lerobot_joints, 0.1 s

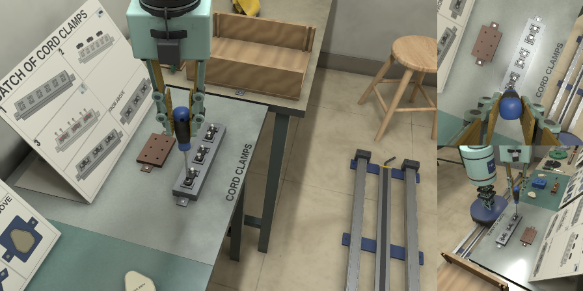R joints 40 37 101 -1 42 36, 627 -496 209, 0 -1 -100, -97 -25 1, 32. Torso joints 145. Camera 394 28 726, 21 -67 -71, -96 -29 0
{"j1.pos": 39.5, "j2.pos": 37.0, "j3.pos": 100.8, "j4.pos": -0.8, "j5.pos": 42.0, "j6.pos": 36.4, "grip.pos": 18, "t1.pos": 145.4}

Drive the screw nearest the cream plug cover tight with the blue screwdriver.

{"j1.pos": 39.6, "j2.pos": 37.3, "j3.pos": 100.9, "j4.pos": -0.3, "j5.pos": 41.5, "j6.pos": 56.9, "grip.pos": 0, "t1.pos": 145.2}
